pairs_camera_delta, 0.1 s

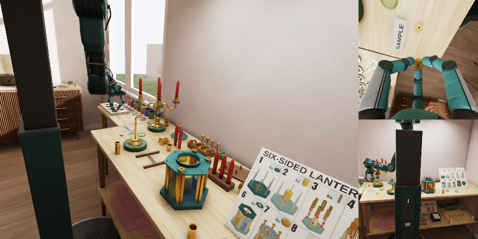R -421 -73 1222, -9 94 34, -90 7 -43, 19, tips 0 -18 152, 16 9 152, -15 9 152. Base. Camera 544, 9 -94 -33

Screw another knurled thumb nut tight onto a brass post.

position x=+61 y=-11 z=-24 rotation rx=-1.5 ry=+8.3 rz=+3.1 grip=-15 thumb thumb_x=+0 thumb_y=+11 thumb_z=-5 index index_x=-16 index_y=-9 index_z=-8 middle middle_x=+14 middle_y=-9 middle_z=-8 | base forward=+0 left=+0 turn_left=+0.0
